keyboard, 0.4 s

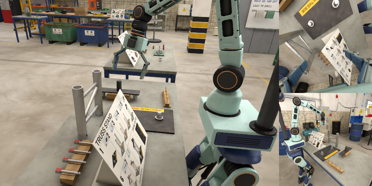R -46 328 907, -22 96 -19, 90 13 -42, 138. Base. Camera 671, 2 42 91, 100 -4 0

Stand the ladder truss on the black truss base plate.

> a93 r14 w31 i19 q6 j11
